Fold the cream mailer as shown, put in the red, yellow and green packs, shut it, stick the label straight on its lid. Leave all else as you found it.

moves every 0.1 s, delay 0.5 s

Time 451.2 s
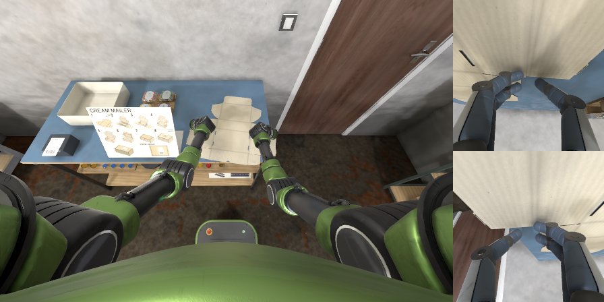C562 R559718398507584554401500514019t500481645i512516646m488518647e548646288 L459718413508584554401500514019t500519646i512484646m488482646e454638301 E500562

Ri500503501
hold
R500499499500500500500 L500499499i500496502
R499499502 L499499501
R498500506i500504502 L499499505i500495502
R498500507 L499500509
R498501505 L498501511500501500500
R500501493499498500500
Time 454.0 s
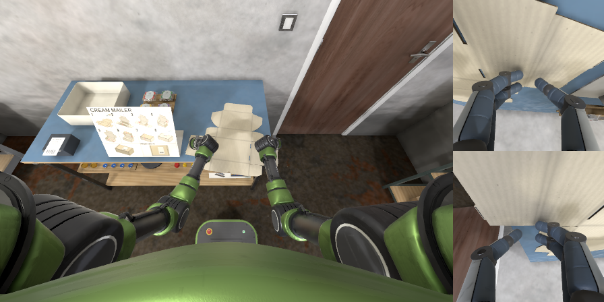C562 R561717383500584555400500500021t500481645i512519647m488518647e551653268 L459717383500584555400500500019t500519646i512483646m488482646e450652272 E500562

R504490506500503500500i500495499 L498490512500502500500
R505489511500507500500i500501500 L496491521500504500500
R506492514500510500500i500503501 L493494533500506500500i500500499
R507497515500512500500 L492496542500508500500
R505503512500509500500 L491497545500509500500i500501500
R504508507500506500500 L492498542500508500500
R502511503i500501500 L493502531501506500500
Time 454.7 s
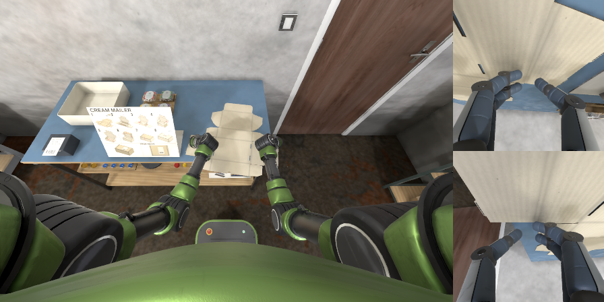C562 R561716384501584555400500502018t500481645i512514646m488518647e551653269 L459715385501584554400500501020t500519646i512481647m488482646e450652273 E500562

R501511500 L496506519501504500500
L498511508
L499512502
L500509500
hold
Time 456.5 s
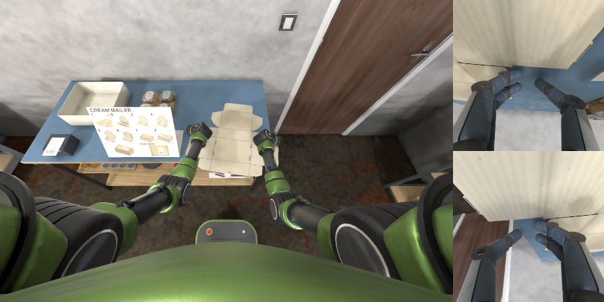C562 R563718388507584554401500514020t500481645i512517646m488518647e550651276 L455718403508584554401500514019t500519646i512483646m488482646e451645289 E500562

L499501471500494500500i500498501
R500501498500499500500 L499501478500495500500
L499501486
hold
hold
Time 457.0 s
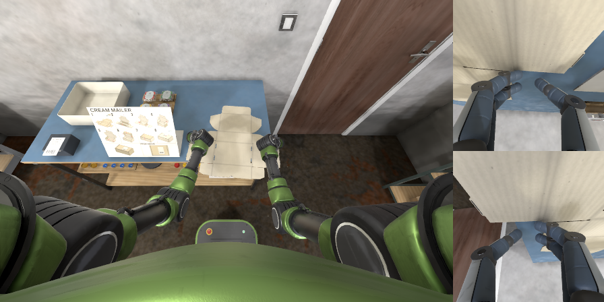C562 R563718384501584554400500502020t500481645i512518647m488518647e551653270 L455718393504584555400500507020t500519646i512482646m488482646e450650279 E500562

hold
R502498499t500495500i500508501m500505500 L498497499t500505500i500494501m500495500
R503493501t500486500i500518500m500513500 L497492500t500513500i500484500m500487500
R503485502t500479500i500526500m500521500 L498483501t500521500i500472499m500479500
R502477503t500480500i500531498m500520500 L501478500500502500500t500520500m500479500
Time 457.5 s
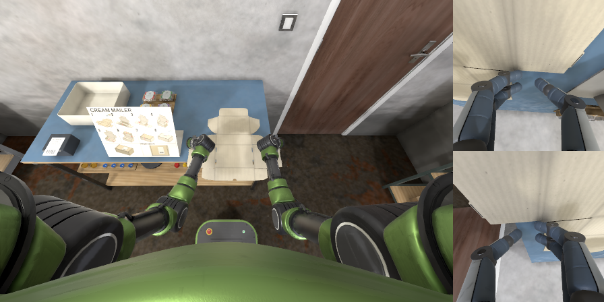C562 R563718384500584555400499500020t500481645i512518647m488518647e551653269 L454718384500584555400500500020t500519646i512482647m488482646e449652272 E500562

R499477503499501504500i500517499 L507480497498507500500i500488499m500486500
R495480504498501510500i500503500 L515487493497513500500i500498500
R491484507496502517500i500495501 L525493488495521500500
R487485510495502523500i500495500 L534497484494527500500
R485485512494501528500i500497500 L541499480493531501500
R483484513493500530500 L544499479493533501500
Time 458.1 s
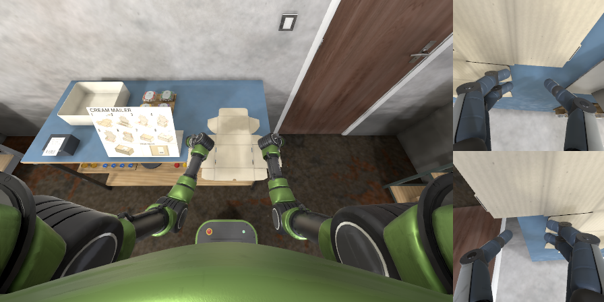C562 R564715384500584554400500500060t500462646i512541647m488536647e552653269 L454714384500584554400500500059t500538646i512459647m488464647e449652271 E500562

R484486512493499529500 L546500478494535501500
R486486510493498525500 L547500477494535500500
R490489507495498519500 L547499477495535500500
R493492505496498514500 L548500477495535501500
L548500477496535501500
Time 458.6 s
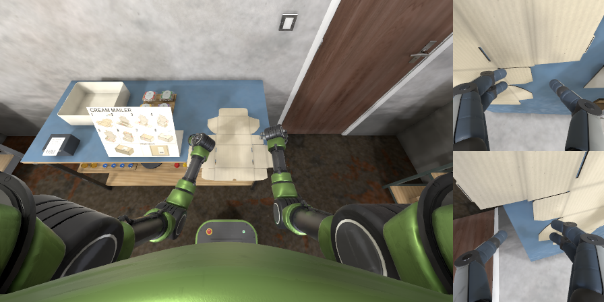C562 R561709387485585551402481503070t500456646i512544647m488542647e553652274 L462711380512587548403501523069t500544646i512457647m488458647e448653266 E500562

L548500477496536501500
L548500478497535501500
L546500478497534501500
L540500481498530501500
L532502484498524500500
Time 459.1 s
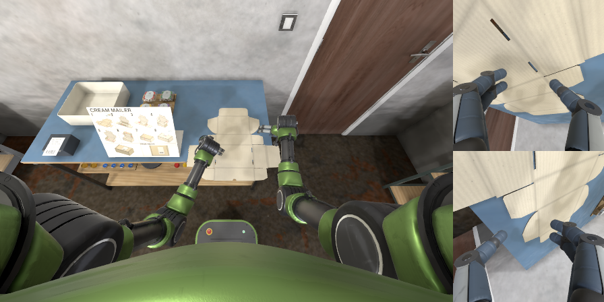C562 R554703391454578543415447505070t500456646i512543647m488542647e556649282 L484711370531591528428504569069t500544646i512457647m488458647e448654262 E500562

L522507489499516500500
L513513493499509500500
L505517496500504500500
L501516498
L499512499
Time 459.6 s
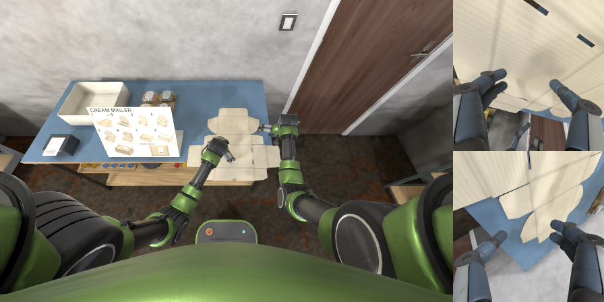C562 R554703392451577542417444505070t500456646i512543647m488542647e557648283 L503712361537593506468506594069t500544646i512457647m488458647e450654263 E500562

L499506499
hold
R499499499
hold
Lt500501500
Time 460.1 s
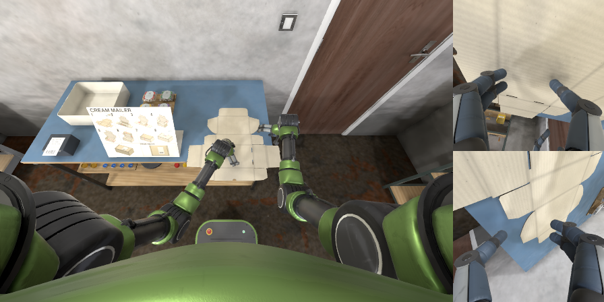C562 R554703392451577542417444505070t500456646i512543647m488542647e557648283 L509716358537593500482507598069t500544646i512457647m488458647e451653265 E500562

hold
Lt500502500
L499501498502500500500
R500500499 L499500498505500500500
R499505499 L499500497509500500500
R498511499 L500499497511500500500
R496520499 L500499496512500500500
R494526500 L500499496512500500500t500499500
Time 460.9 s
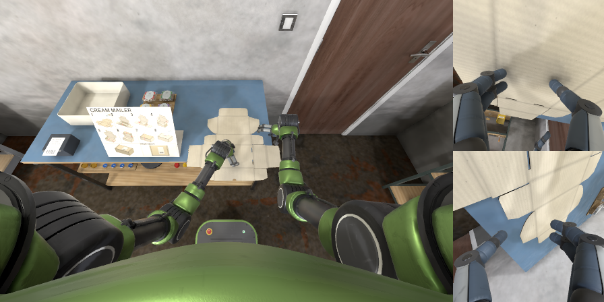C562 R554703392451577542417444505070t500456646i512543647m488542647e557648284 L509718359537593501482507598069t500543646i512457647m488458647e451653265 E500562

R491524500 L500499497512500500500
R486517500 L500500497511500500500
R481509500
R478503499 L499500498504500499500
R480500498 L499502500499500498500i500502501
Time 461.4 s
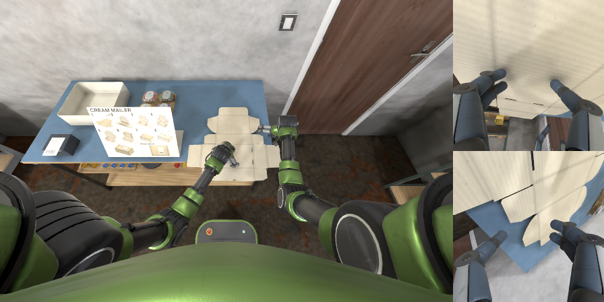C562 R553706392451577542417444505070t500456646i512543647m488542647e557648284 L509718358537592510482496598071t500545646i512457646m488458647e449654260 E500562

R484497496 L499503501495500498500
R488493496 L499505502492500498500
R489489497500499501500 L499507502490500497500
R486484497501496502500t500502500 L499509502489500497500
R484480497503492504500 L500511502488500496500
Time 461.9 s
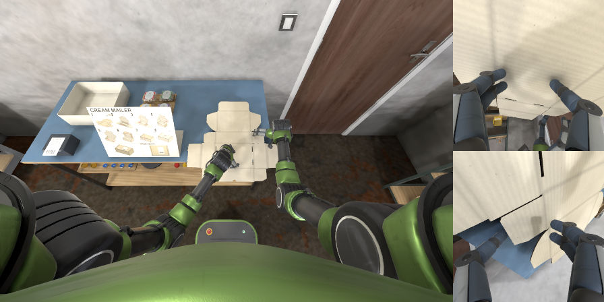C562 R548713392451577542417444505070t500456646i512543647m488542647e555648284 L509718358537590521482484597070t500544646i512456646m488458647e447655256 E500562

R483479495505486507500 L500512502489500497500
R483481494507481511500t500502500 L500513501490500497500i500503501
R484485494507477513500 L500512500t500501500
R484489494507475515500
R485492494506474515500 Lt500503501i500505501
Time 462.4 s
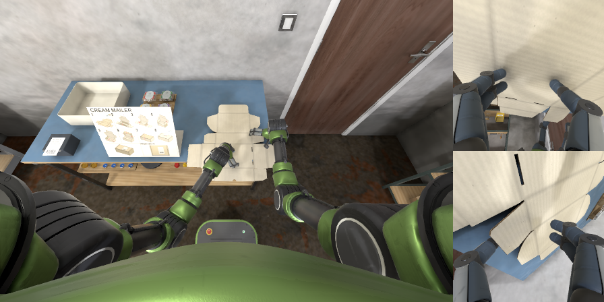C562 R542710392450576541417444504071t500454645i512543647m488542647e554649283 L509718359540591512483495598070t500544646i512456646m488458647e448654260 E500562

R485495495505474515500t500503500 Lt500504501i500506501
R485498496504475515500
R484503497504476515500 Li500507500
R481510498503480513500 Lt500505501
R479517498501484511500 Li500508500
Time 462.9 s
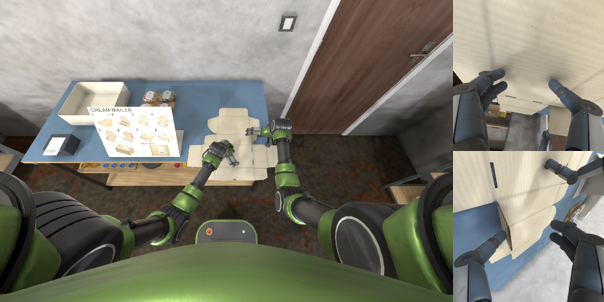C562 R535703389431565532428434479071t500455645i512543647m488542647e555649282 L509718360544590502483506598069t500542645i512454647m488458647e450654265 E500562

R481519499500490507500 Lt500506502
R485517500500495503500 Li500509501
R491511500t500499500
R496506500 L501512498497501500500t500507501
L501512498i500509500
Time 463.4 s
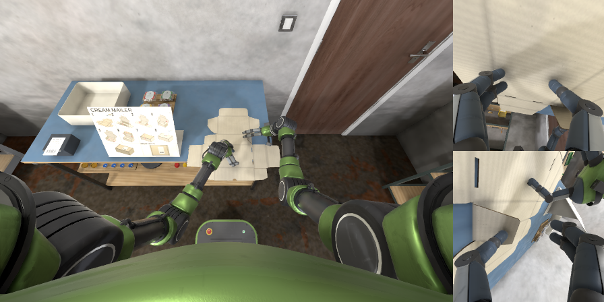C562 R528702387412547508455424454069t500457645i512543647m488542647e558645291 L509718360544590502483506598069t500542645i512455646m488458647e450654265 E500562

R499501500t500498500
R495497499 Lt500507501i500509500
R490492498 L501511498t500508501
R484487496501499499500 L501506497t500508500
R480486495502498498500t500499500 L500500496
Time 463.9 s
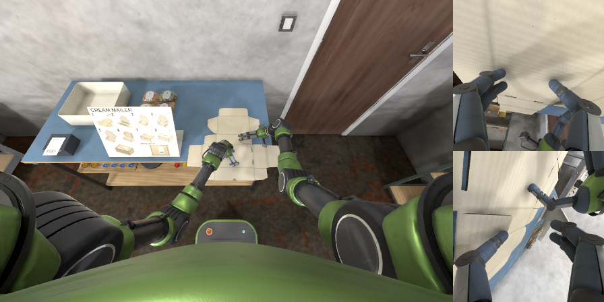C562 R522708387409542500463422450068t500458645i512543647m488542647e558642297 L509718360544590503482505598069t500542646i512456647m488458647e450654265 E500562

R481491495506494493500 L500489494497500499500t500508500i500508500
R484497497511491488500 L499480491497497498500i500505500
R486504496516486483500 L497476486495489495500t500502500i500497500
R487507496519483480500 L494479479493480492500t500496500i500493500
R487509496520481478500 L491485472490470489500t500494500
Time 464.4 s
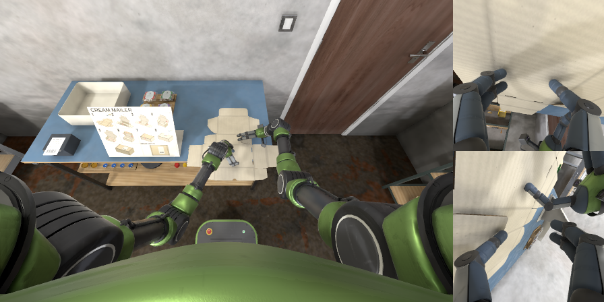C562 R520706386410543501463422450069t500456645i512543647m488542647e557643295 L509718360544590503482506598069t500543646i512458647m488458647e450654265 E500562

R487511497520481477500 L489489468489463487500
R487511497520480477500 L488490466488459486500
R487512497520480477500 L488491466488458485500
R487512497519479477500 L488492466488457485500
R487512497518479477500 L488493466489457485500
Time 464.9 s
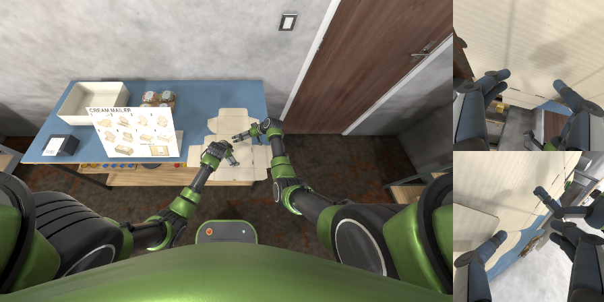C562 R513705383418557496459437434070t500456645i512543647m488542647e552646288 L508712355547588502474512596073t500549646i512461647m488458647e448654259 E500562

R489511497515481479500 L488494466489457485500
R491512497511484483500 L489495467489457484500
R494514498507490489500 L489497469489457484500
R496517499 L489499471490457484500
R499518499 L490503473491457484500
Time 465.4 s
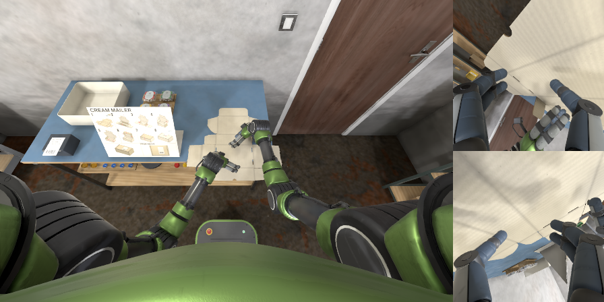C562 R509711383442581496466472410070t500456645i512543647m488542647e548648284 L504708342558579518433534566070t500545646i512458647m488458647e441655245 E500562

R500517499 L490506475492457483500
R500513498 L490511479493457482500
L490516484494457481500
Rt500497501 L491522489495457480500
Rt500497501 L492525493496458480500
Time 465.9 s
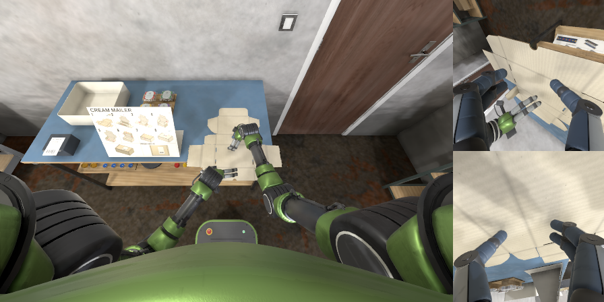C562 R506717382462592499482492402070t500456645i512543647m488542647e545648283 L500706330557571542419557512070t500545646i512458647m488458647e432653234 E500562

L492527497497460482500
Rt500495502 L493526499498464484500
L495521500498472487500
R500512496497499500500i500499501 L496515501499480491500
R500512496t500493501 L498508501499489495500
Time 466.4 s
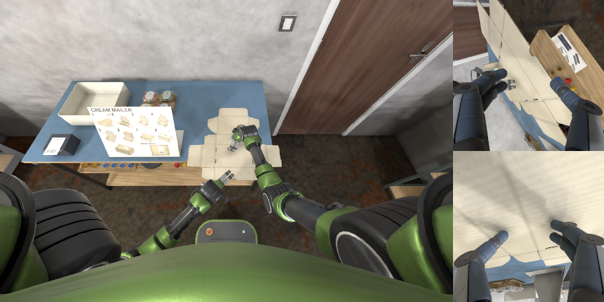C562 R506719384462593502482495402068t500458645i512543646m488542647e544648285 L495710324541563566444574463070t500545646i512458647m488458647e425652231 E500562

R500512496
Rt500492501i500499501
hold
hold
Rt500491500
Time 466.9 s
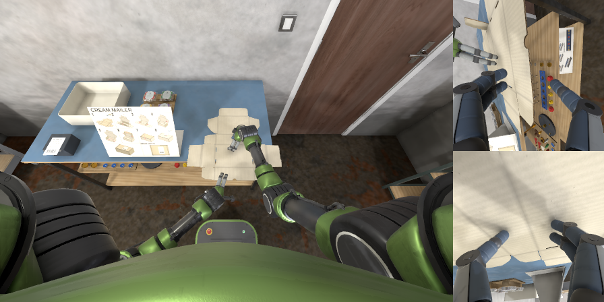C562 R506718384462593503481495402067t500459645i512544646m488542647e544648284 L492719323521559578481581444070t500545646i512458647m488458647e424652232 E500562

hold
Rt500491500 L500501503
Rt500491500 L501501504
Rt500490500
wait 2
L500501502
Rt500490501i500501500 L500500507
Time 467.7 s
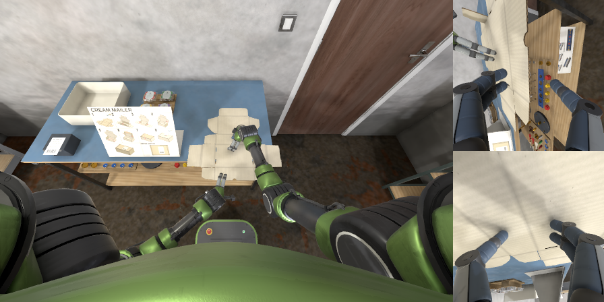C562 R506718384463593502482495402068t500458645i512542647m488542647e544648285 L492720323517559579487581443070t500545646i512458647m488458647e424652233 E500562

L499500515
Rt500489501 L499498525
L499498533
L499496532
Ri500502500 L499494525
Rt500488500 L500489514
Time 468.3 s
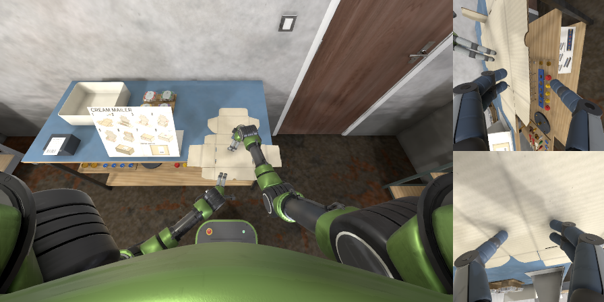C562 R506718384463593502482495402068t500457645i512542647m488542647e544648285 L492721324517559579487581443070t500545646i512458647m488458647e425652233 E500562

L500482506
Ri500502501 L501476502
L500471503
Rt500488500 L501467508
R500512497497500500500 L500464514t500498500
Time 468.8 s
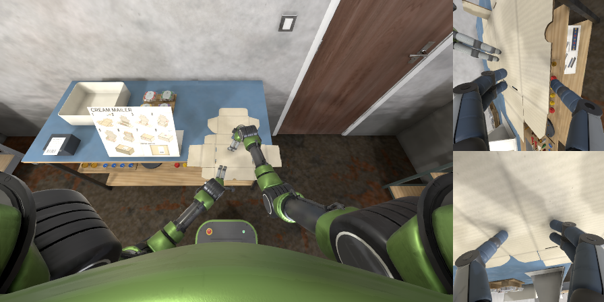C562 R506718384463593503482495402068t500457646i512542646m488542647e544648284 L492719334517559579487581443070t500545646i512458647m488458647e431653236 E500562

Rt500494500i500500501 L501465523t500496500
Rt500505500i500496501m500496500 L501469530
Rt500513499i500491500m500492499 L501477538499500500500t500493500
Rt500521498i500487500m500487499 L501484543498500500500t500492500
R501513496t500519498i500487500m500491499 L501495546497500501500t500491500
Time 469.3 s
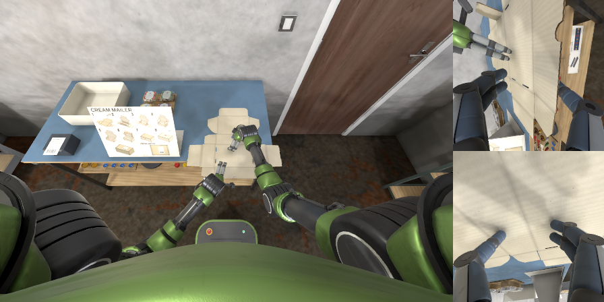C562 R506718384462593502482494402073t500452646i512543646m488542647e544648285 L492710336517559579487581443072t500547646i512458647m488458647e431653236 E500562

Rt500512499i500491500m500498500 L502503546495500501500t500490500
Rt500501501i500494501m500504501 L501511542494500502500
Rt500497501i500496501m500507501 L501516538494500501500t500490499
Rt500495502i500499501 L501518529495500501500
Rt500493502i500500501m500505500 L501517522496500501500
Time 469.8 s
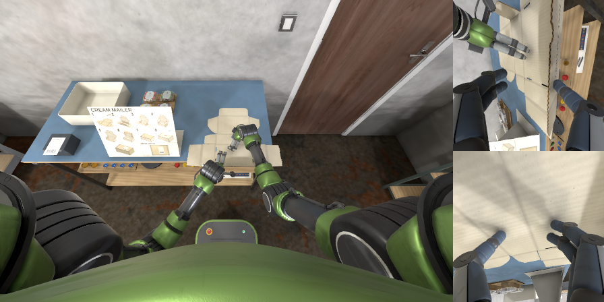C562 R506718384463593501482493402065t500457645i512543645m488535646e544648285 L492699347517560578487580441074t500548645i512458647m488458647e437655242 E500562

Rm500504500 L501512515t500498501
Rt500495501i500503501
Rt500496501i500505501m500503500 Lt500502502
Lt500505502
Rt500497501 Lt500506502
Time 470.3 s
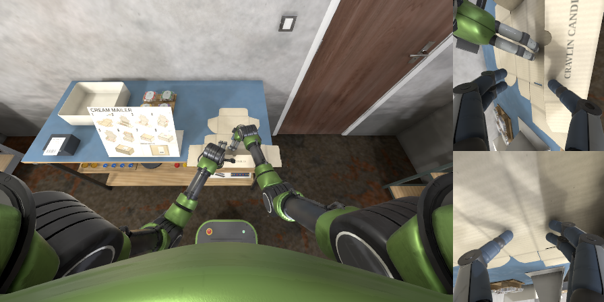C562 R506719384462593501482494402055t500466644i512540646m488536647e544648285 L492702360517566573486575436066t500541645i512458647m488458647e446655256 E500562

Lt500507502
Lt500508502
Lt500509502
Lt500510501
Ri500506501 Lt500511501
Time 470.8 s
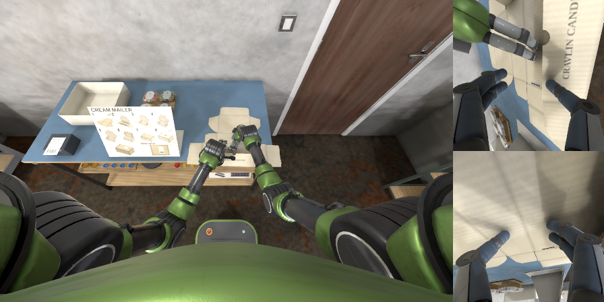C562 R506718385463593502482495402061t500460645i512536646m488541647e544648285 L492704364516569570485572432062t500537644i512458647m488458647e448655261 E500562

Lt500511501
Rm500501500 Lt500512501
Rt500496501 L501508505
L500508506501501499500t500513500
L499509508501502499500t500513500
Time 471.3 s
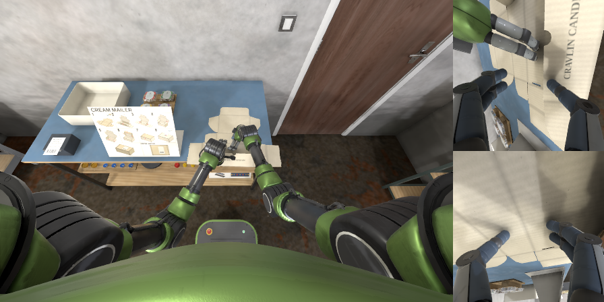C562 R506718385463593502482495402062t500460645i512536646m488542647e544648285 L492704365515569571485572433064t500539646i512458647m488458647e448654261 E500562

L499509510501503499500t500513500
L498509510t500513500
Rt500497500 L498510509
hold
hold
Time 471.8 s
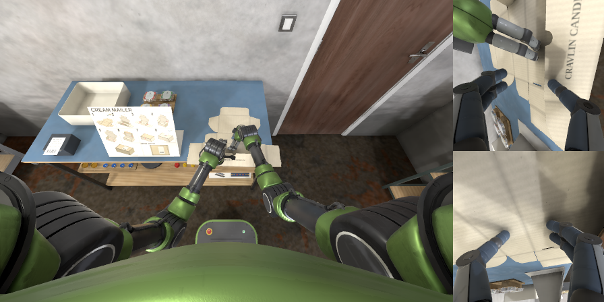C562 R506718385463593502482495402062t500460645i512536646m488542647e544648285 L492703365516569571484572433067t500541646i512458647m488458647e448654261 E500562

Lt500509501
hold
hold
L498507502505501500500t500494501i500508500m500508500
L497503496506501500500t500488501i500512500m500512500
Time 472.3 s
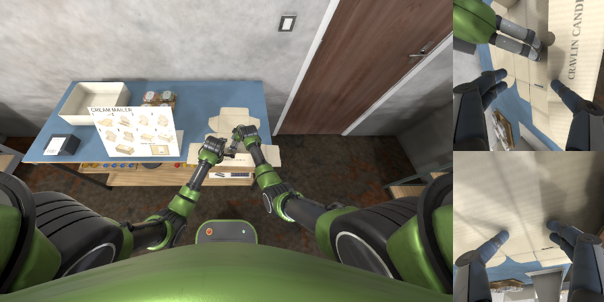C562 R506718385463593502482495402063t500459645i512536646m488542647e544648286 L492703367518570569483572432071t500546645i512458647m488458647e448654263 E500562

L497494484508501499500t500488500i500512500m500512500
L496486473510500498500t500488500i500510500m500511500
L495485462510500498500t500490500i500505500m500505500
L493490455509500498500t500498499i500502499m500501499
L489498454506500497500t500493498i500507498m500506498
L486505457502499495500t500493498i500508498m500508498
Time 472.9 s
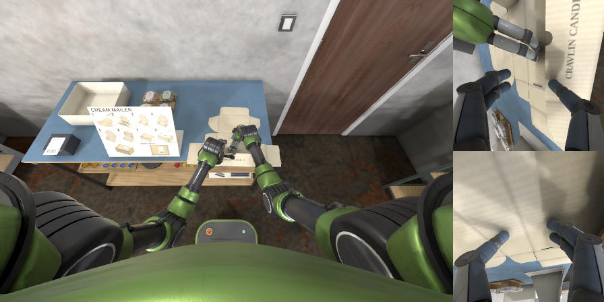C562 R506718385463593502482495402063t500460644i512537646m488542647e544648285 L492703365518569570483572433057t500540646i512466647m488465647e448654261 E500562

L484507464497495489500i500507499m500507499
L484506472491492483500t500495499m500505500
L484505478487489477500t500503502i500495502m500496502
L484506480485488474500t500504502
L484507482484487472500i500495501m500495501
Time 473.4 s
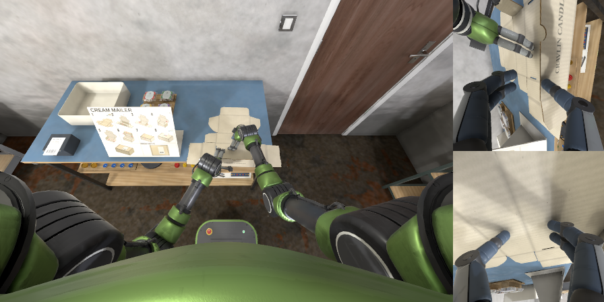C562 R506718384463593502482495402062t500461644i512538646m488542647e544648285 L489699349520560577486580441036t500528644i512475646m488474646e439655244 E500562

L483509483484486472500
L484510486484485472500
L484513489485485472500
L485516493486485471500
L485518496487486471500
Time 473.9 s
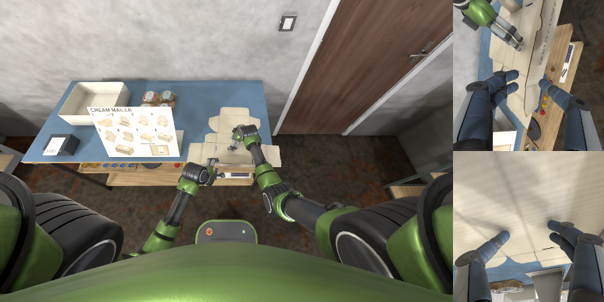C562 R506718384463593502482495402062t500461644i512538646m488542647e544648285 L483701339526564573510573432032t500526645i512476647m488476647e435653231 E500562

L485519499488486470500
L486519501490486470500
L487519503492486472500
L488517505494487475500
L491513510495492482500
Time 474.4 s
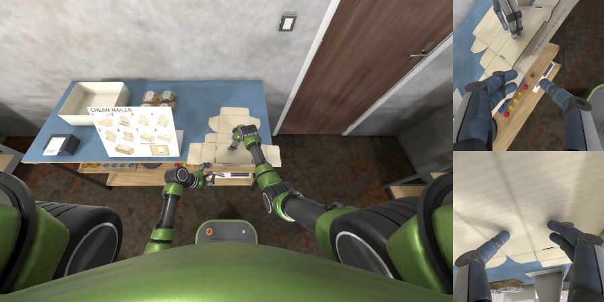C562 R506718384463593502482495402062t500461644i512538646m488542647e544648285 L477706333539566564552542425036t500527646i512474647m488474647e441652225 E500562

L493509516497498488500
L497505527498507494500
L501502534499515497500
L508500537499522499500
L516499534500525500500
